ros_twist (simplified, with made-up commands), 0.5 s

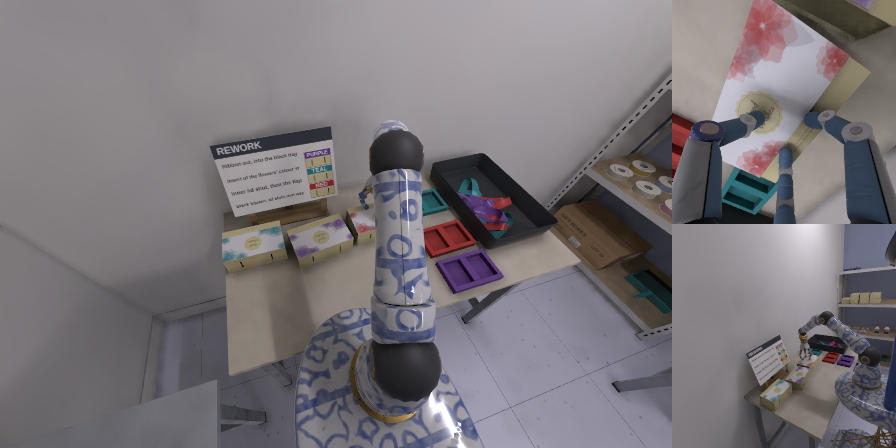R 568 -193 85, -9 1 -100, 100 0 -9, 51, tips 0 -33 147, 28 18 146, -28 18 146. Base. Camera 12 129 775, 60 -18 -78, -29 -96 0

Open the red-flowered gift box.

twist: {linear: {x: -0.174, y: -0.002, z: 0.001}, angular: {x: 0.00, y: 0.00, z: 0.00}}
gripper: {position: 0.050}
thumb: {thumb_x: 0.000, thumb_y: 0.000, thumb_z: 0.000}
index: {index_x: 0.002, index_y: -0.002, index_z: -0.001}
middle: {middle_x: -0.001, middle_y: -0.002, middle_z: 0.001}
cmd_vel: {linear: {x: 0.000, y: 0.000}, angular: {z: 0.000}}
